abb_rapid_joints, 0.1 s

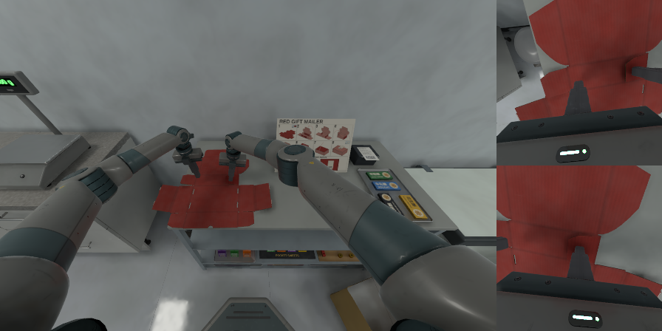R joints 74 -10 -101 32 94 -67 40, 727 97 21, 0 14 -99, 2 -99 -14, 0. L joints 63 33 -69 67 72 -83 31, 722 271 54, 1 -11 -99, 1 -99 11, 0. Torso joints 790. Base. Head 0 45. Camera 136 1 717, 70 0 -71, 0 -100 0
T_ROB_R: MoveAbsJ [73.8,-9.8,-100.7,31.6,94.4,-66.9,39.8], vmax, fine, tool0;
T_ROB_R: g_MoveTo 0.0;
T_ROB_L: MoveAbsJ [63.4,32.5,-69.0,66.8,72.2,-82.7,31.2], vmax, fine, tool0;
T_ROB_L: g_MoveTo 0.0;
Set_torso [789.5];
Set_base [0.0,0.0,0.0];
Set_head [0.1,45.0];

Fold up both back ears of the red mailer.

T_ROB_R: MoveAbsJ [73.1,-10.4,-100.7,30.1,94.4,-66.6,39.0], vmax, fine, tool0;
T_ROB_R: g_MoveTo 0.3;
T_ROB_L: MoveAbsJ [65.3,36.5,-71.1,65.1,70.9,-84.7,27.0], vmax, fine, tool0;
T_ROB_L: g_MoveTo 0.3;
Set_torso [788.2];
Set_head [0.2,45.0];
